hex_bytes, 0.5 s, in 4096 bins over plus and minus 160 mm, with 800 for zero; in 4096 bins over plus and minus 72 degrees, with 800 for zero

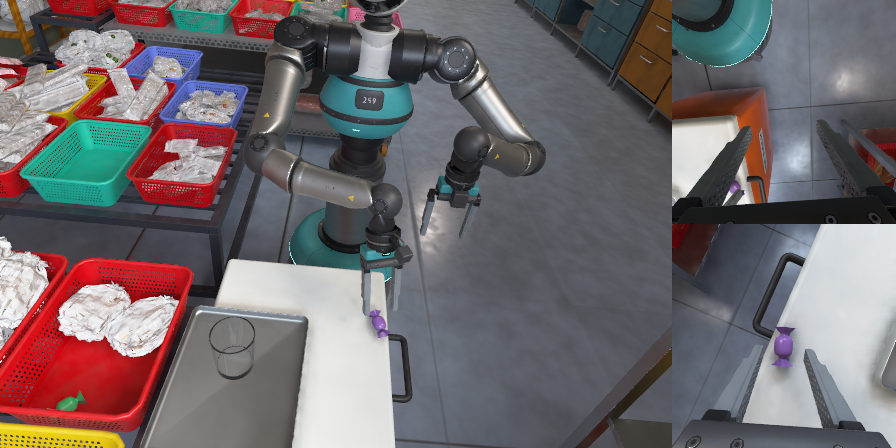R 155 702 596, 9 94 -33, -96 -1 -28, 50. L 305 635 773, 0 100 0, 100 0 -3, 80. Camera 831, 6 63 77, 100 -9 0

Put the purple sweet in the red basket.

7CF7F79A58128077EE6008007FF800800800800000
